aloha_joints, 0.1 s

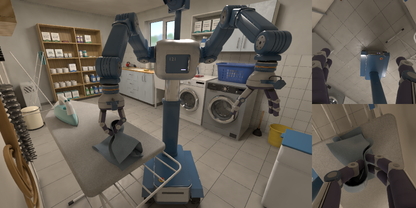R joints 122 9 69 -7 -48 59, 670 -304 1012, 8 -2 -100, 45 -89 5, 0, tips 0 -7 144, 12 10 147, -12 10 146. L joints 129 0 67 0 -61 90, 659 225 1089, 0 0 -100, 0 -100 0, 126, tips 0 75 145, 12 -74 147, -12 -74 147. Torso joints 817. Camera 1152 -136 1296, -94 -1 -34, -1 100 0
[2.250, 0.000, 1.166, 0.000, -1.068, 1.571, 1.00, 0.000, 0.075, 0.145, 0.012, -0.074, 0.147, -0.012, -0.074, 0.147, 2.134, 0.161, 1.200, -0.120, -0.831, 1.033, 0.00, 0.000, -0.007, 0.144, 0.012, 0.010, 0.147, -0.012, 0.010, 0.146, 0.817]

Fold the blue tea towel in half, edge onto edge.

[2.249, 0.000, 1.165, 0.000, -1.068, 1.572, 1.00, 0.000, 0.075, 0.145, 0.012, -0.074, 0.147, -0.012, -0.074, 0.147, 2.135, 0.167, 1.204, -0.115, -0.835, 0.898, 0.00, 0.000, 0.002, 0.140, 0.012, 0.004, 0.144, -0.012, 0.004, 0.144, 0.817]
